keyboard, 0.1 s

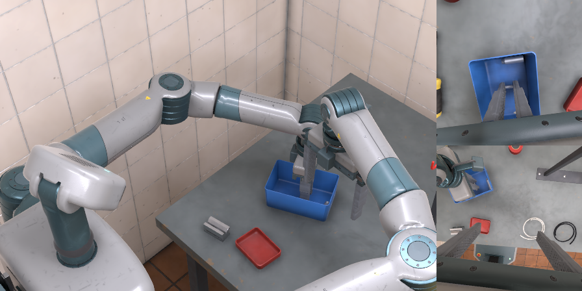R 205 1231 1006, 0 100 0, 65 0 -76, 128. L 177 1468 1206, 0 100 0, -36 0 -93, 18. Camera 1505, -3 73 69, 100 3 0

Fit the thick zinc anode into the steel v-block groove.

L> d9 s9 k1 x2
